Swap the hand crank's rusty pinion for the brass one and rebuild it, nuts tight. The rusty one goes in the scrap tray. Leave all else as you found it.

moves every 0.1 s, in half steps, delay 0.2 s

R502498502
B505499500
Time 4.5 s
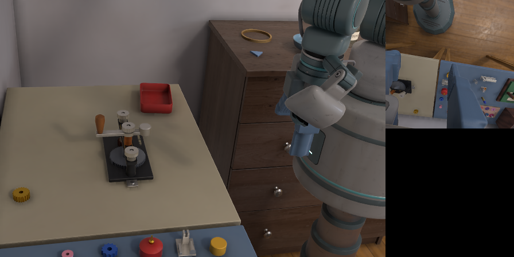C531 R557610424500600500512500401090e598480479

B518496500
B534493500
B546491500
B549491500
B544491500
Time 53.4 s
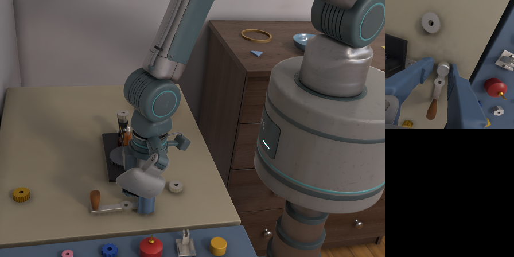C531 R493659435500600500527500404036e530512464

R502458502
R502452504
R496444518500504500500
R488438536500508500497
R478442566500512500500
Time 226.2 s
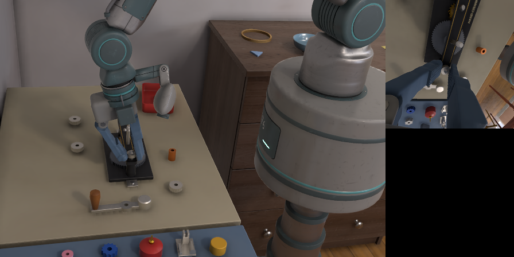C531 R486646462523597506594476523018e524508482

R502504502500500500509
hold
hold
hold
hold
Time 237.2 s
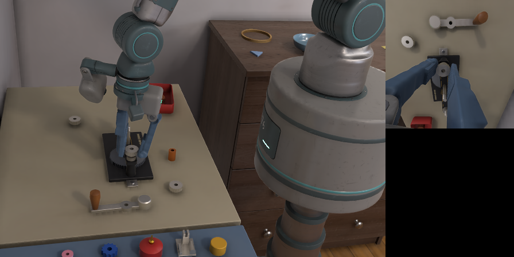C531 R479644462493600500402493516027e531500484

R498500510500520500500
R494500502500460500500
R494498490500414500500
R498498484500390500500
R500498484500386502500
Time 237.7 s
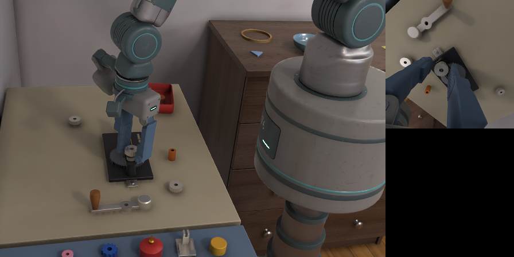C531 R479645464494600503415493553038e530501484

R502498484500386502500
R506496484500386500500
R510496486500384500500
R512498488500384500500
R516498492498386500500
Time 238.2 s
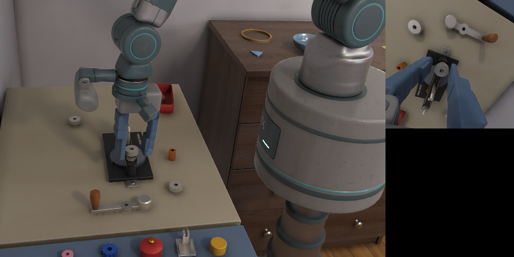C531 R479645459494600497410493458039e531501483

R516498494498386500500
R518496498500386500500
R520498500500386500500
R520498504500386500500
R518498508500386500500
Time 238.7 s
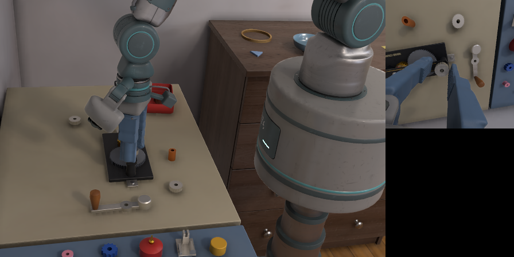C531 R482645457499600493490493401039e531501483

R516496512500386500500
R514496514500384498500
R512498516500386498500
R508498518500386500500
R506498518500386500500
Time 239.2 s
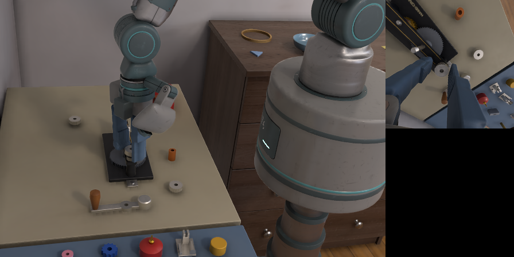C531 R486645458505600496580494440039e531501483

R502498520500386500500
R498498518500386500500
R494498518500386500500
R492496516500386500500
R490498514502386500500
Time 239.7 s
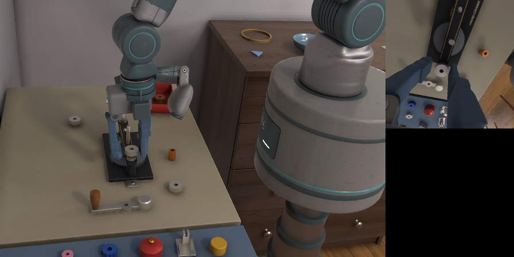C531 R487645463506600502593493536039e530501484

R488498510500386502500
R486498506500394502481
R490496502500432500500
R496496496
R502498496500496500500
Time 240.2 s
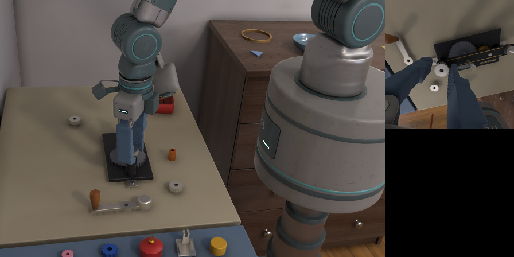C531 R484645465501600506519494598039e531501483

hold
hold
hold
hold
R510498500500546500500
R514498498500592500500
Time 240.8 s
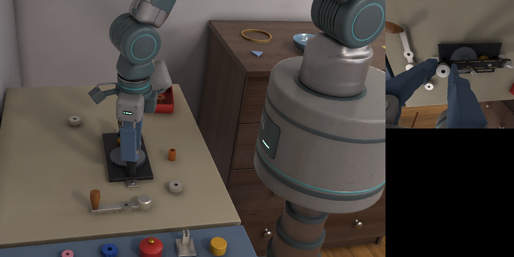C531 R483645465500600507507493600027e531501483

R516498494500616500500
R516498492500616500500
R512498490500616500500
R510498488500616500500
R506498486498614500500
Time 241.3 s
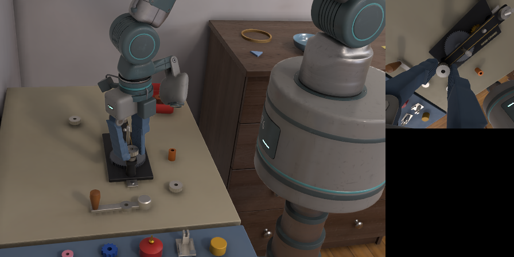C531 R485645463505600505577493563027e530501483

R504498486498614500500
R500498486498614500500
R498498486498614500500
R494498488498614500500
R492498490498614500500
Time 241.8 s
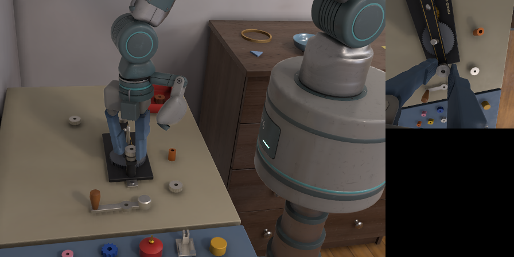C531 R486645460506600498594493466027e530501483

R490498492500614500500
R488498496500614500500
R486498498498614502500
R486498502498614502500
R486498504500612502500
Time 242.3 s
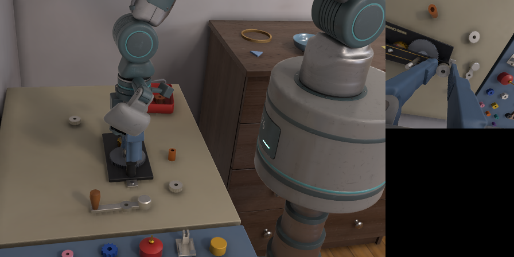C531 R484645458502600494520493402027e530501484

R488498508500612502500
R490498510498614502500
R492498514498614500500
R494498516500614500500
R496498516500614502500
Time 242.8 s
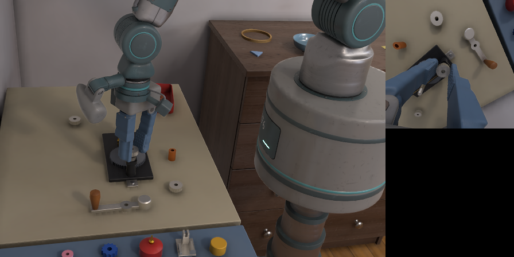C531 R480645458495600495427493432027e531501484

R500498518500614502500
R502498518500614500500
R506498518500614500500
R508498516502606500511
R504498514502568500500
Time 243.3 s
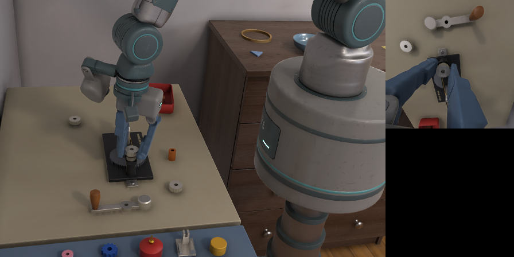C531 R479645462493600501404493527027e531501483

R500498510500520500500
R494498500500460500500
R494498490500412500500
R496498484500388502500
R500498484500386502500
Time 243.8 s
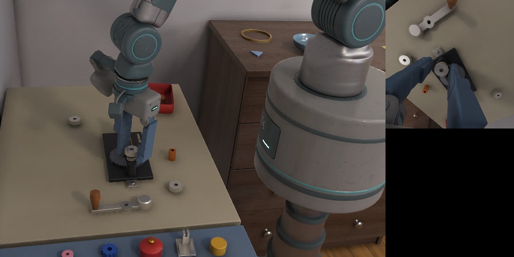C531 R479645463494600503411493546038e530501483

R504496484500386500500
R506496486500386500500
R510498486500386500500
R512498488500386500500
R516498490500384500500
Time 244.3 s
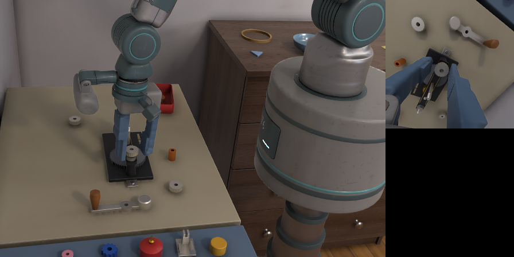C531 R479645459494600497415493448038e530501483

R518496494498384500500
R518496498498386500500
R518498502500386500500
R520498504500386500500
R518498506500386500500
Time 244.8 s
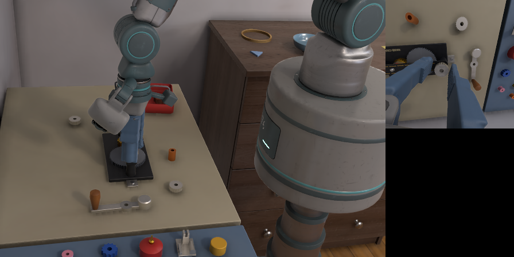C531 R483645457499600493500493400038e531501483

R516496510500386500500
R514498514500386498500
R512498516500386498500
R508498518500386500500
R506498520500386500500
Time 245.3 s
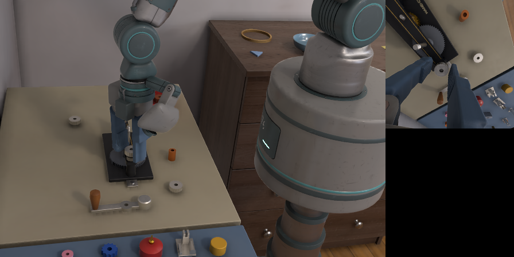C531 R487645459506600496585493448038e531501483

R504496520500386500500
R498498520500386500500
R494498518500386500500
R492498516502386500500
R490496512502386502500
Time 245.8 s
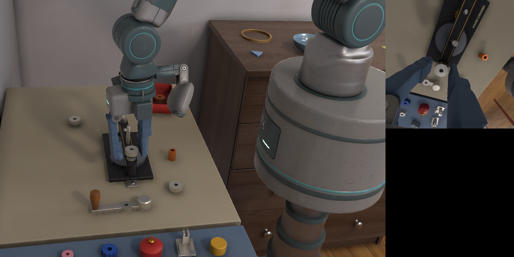C531 R487645463506600503589493546038e530501483

R486498510500386502500
R486498508500394500482
R490498502500432500500
R498496496
R502496496500496500500
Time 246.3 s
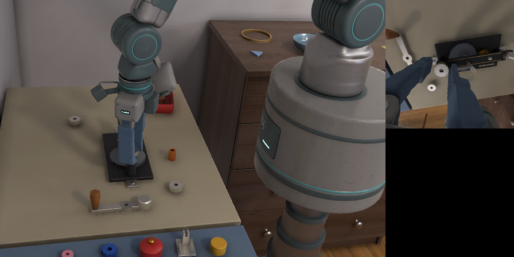C531 R483645465501600507512493599038e530501483

hold
hold
R504496500500500500492
hold
hold
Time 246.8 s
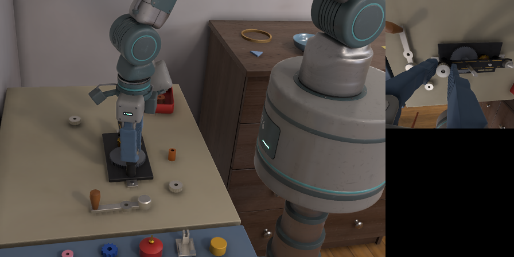C531 R483645465500600507507493600027e530501483

R508496500500546500500
R514496498500592500500
R514496494500614500500
R514496492500614500500
R512496490500614500500
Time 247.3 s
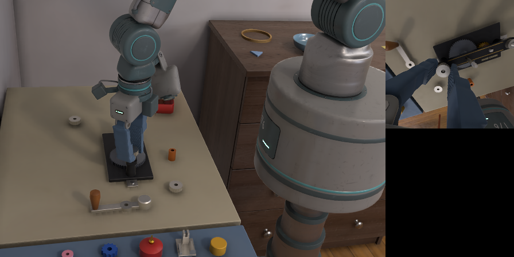C531 R484645464503600506546493588027e530501483

R508496488500614500500
R506496488498614500500
R504496486498614500500
R500496488498614500500
R498496488500614500500
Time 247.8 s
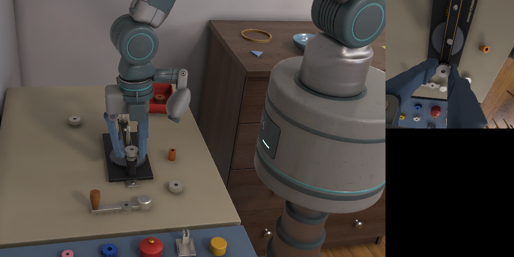C531 R486645461507600500600493506027e530501483

R494496490500614500500
R492496490498614500500
R490496494498614500500
R488496496498614500500
R488496500500614500500
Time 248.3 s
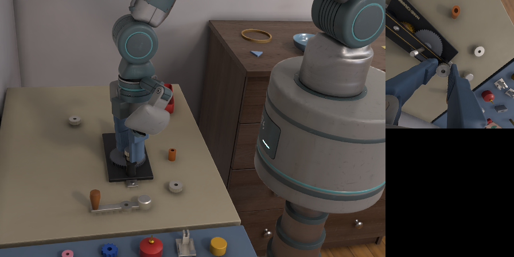C531 R485645458504600494557493418027e530501484

R488496502500614500500
R488496506500614502500
R488496508500614502500
R490496510500614502500
R492496512500614500500
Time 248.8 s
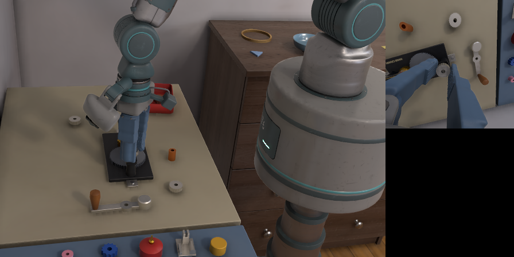C531 R481645458497600494460493409027e530501484

R494496514498614500500
R498496516500614502500
R500496516500614502500
R504496516500614502500
R506496516500614500500
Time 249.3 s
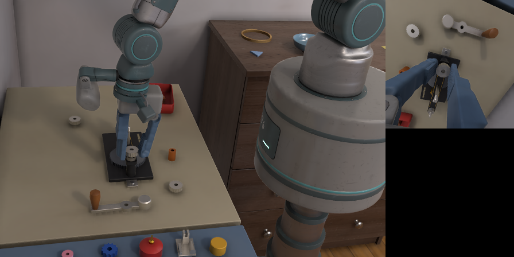C531 R479645460493600499401493487027e531501483

R508496514500606500511
R504496512500568500500
R500496508500520500500
R494496502500460500500
R492498492500412500500
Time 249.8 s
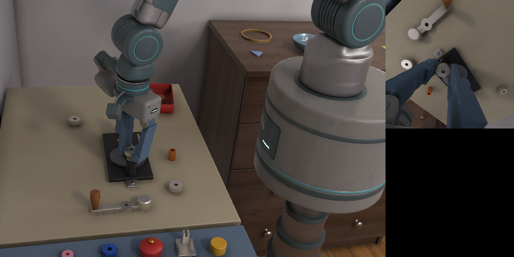C531 R480645463494600504422493562033e531501483

R496498486500390500500
R500498482500386502500
R504498484500386502500
R506498484500384500500
R510498486500384500500
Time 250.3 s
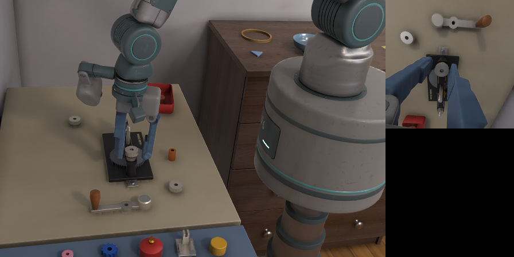C531 R478645460493600499401493487038e530501483

R512498488498386500500
R516496492498386500500
R516496494500386500500
R518498498500386500500
R520498500500386500500
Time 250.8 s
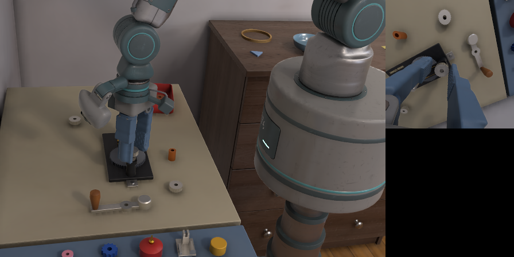C531 R481645457497600494460493409038e530501483

R520498504500386500500
R518496506500386500500
R516498512500386500500
R514498514500386498500
R512498516500386498500
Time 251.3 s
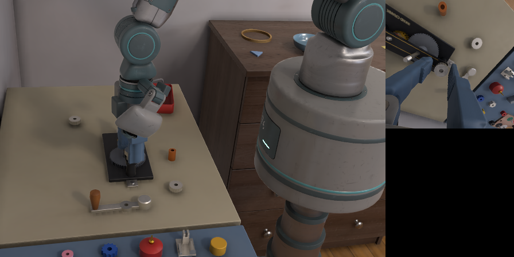C531 R485645457503600494557494418038e530501483

R508496518500386500500
R506498520500386500500
R502498520500386500500
R498498518500386500500
R494496518500386500500
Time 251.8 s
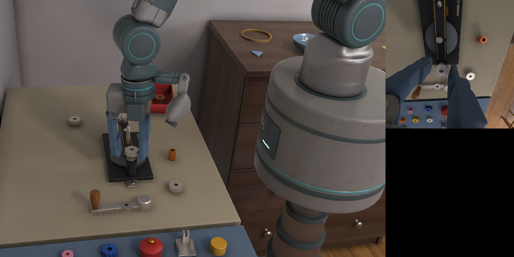C531 R487645461507600500600493506038e530501483

R492496516502386500500
R490498514502386500500
R488498510500386500500
R486498506500394500482
R490498502500432502500
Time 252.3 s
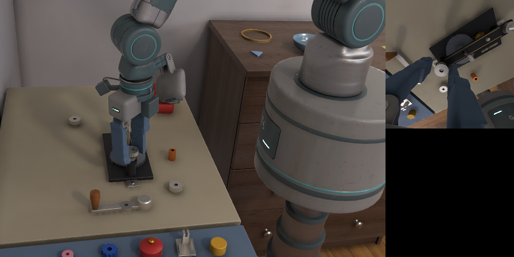C531 R485645465503600506546493588038e530501483

R498498496500472502500
R502496496
R502496500
hold
R502496500500502500492
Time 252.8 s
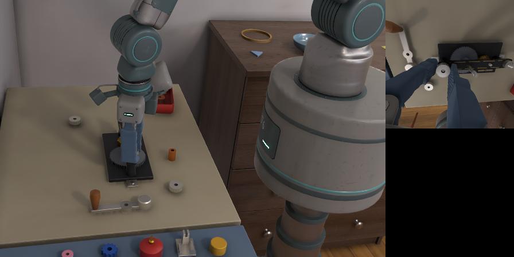C531 R483645465500600507507493600028e530501483

hold
hold
R508496500500546500500
R512496498500590500500
R514496494500612500500
R512496492500614500500
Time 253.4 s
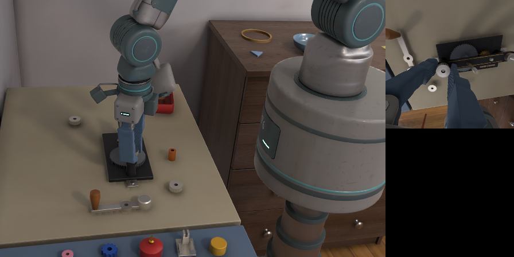C531 R484645465502600507528493596028e530501483

R510496490498614500500
R508496488498614500500
R506496488500614500500
R502496488500614500500
R500496488498614500500
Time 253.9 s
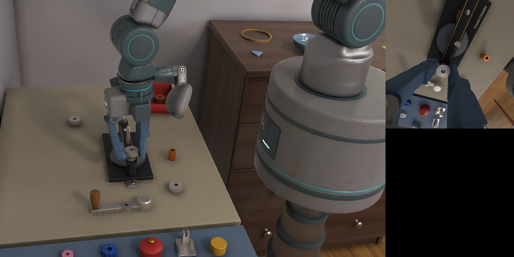C531 R486645462506600502596494526027e530502483

R496496488498614500500
R494496490498614500500
R492496492500614500500
R490496494500614500500
R490494496498614500500
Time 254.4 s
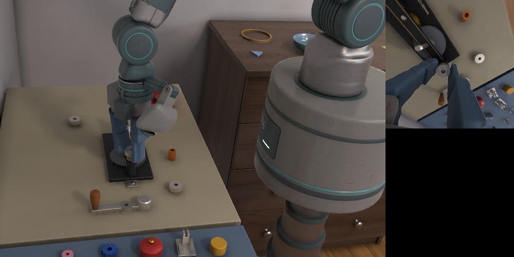C531 R485646458505600495573493431027e530501483

R488494500498612500500
R488494502498612500500
R488496506500614500500
R490496508500614502500
R490496510500614502500
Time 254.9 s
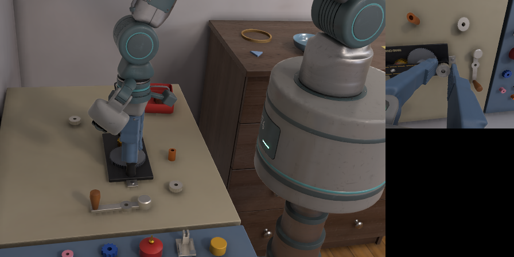C531 R482646457499600493480493402027e530501484

R492496512500614500500
R496496514498614500500
R498496516500614500500
R500496516500614502500
R504496516500614502500
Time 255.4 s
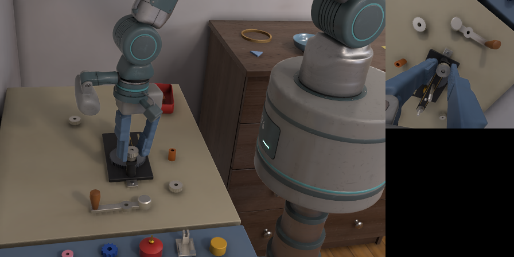C531 R479646460494600497406493466027e530501483

R506496516500614500500
R508496514500608500511
R504496512500570500500
R498496508500520500500
R494496500500458500500
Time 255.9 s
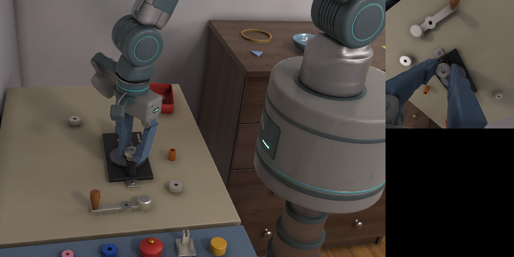C531 R480646463494600504420493559028e530501483

R494498490500412500500
R496498484500390500500
R500498484500386502500
R504496484500386502500
R508496486500386500500
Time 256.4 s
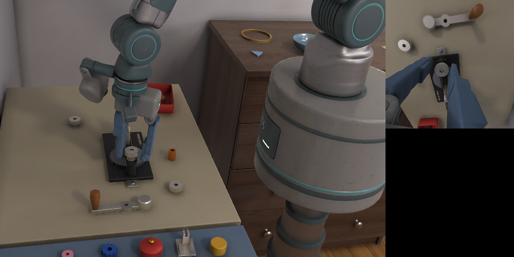C531 R478645461493600500400493507038e530501483

R508496486500386500500
R512498488500386500500
R516498490500384500500
R518498494498384500500
R518498498498386500500
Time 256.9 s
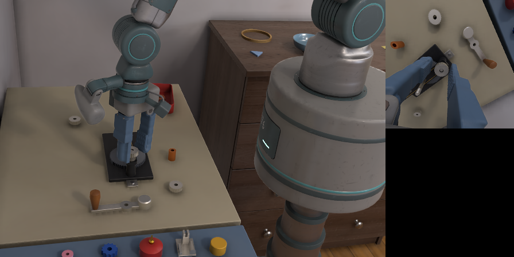C531 R480645457496600495442493419038e530501483

R518498502500386500500
R518496504500386500500
R518496506500386500500
R516498510500386500500
R516498514500386500500
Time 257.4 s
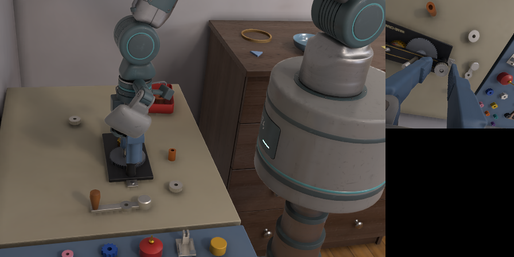C531 R484645457502600494539493408038e530501483

R512498516500386500500
R510498518500386498500
R506498520502386498500
R500498520500386500500
R498496518500386500500
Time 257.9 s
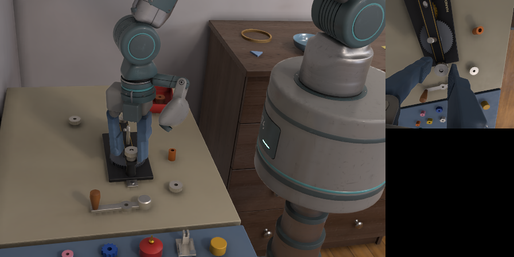C531 R487645460507600499599493486038e530501483

R496496518500386500500
R492498516500386502500
R488498514500386502500
R486498510502386500500
R486496506502394500478
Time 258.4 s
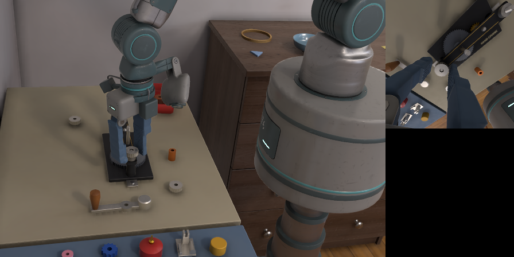C531 R486645464504600505563494577038e530501483

R492498502500432500500
R498498496500480502500
R506498496500542500500
R512498496500584500500
R512498496500590500500
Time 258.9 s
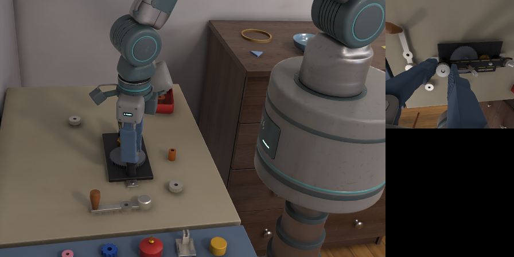C531 R483645465500600507511493599027e530501483

R510498496500576500500
R508498496500566500500
R508498496500562500500
R506498494500562500500
R506496494500558500500
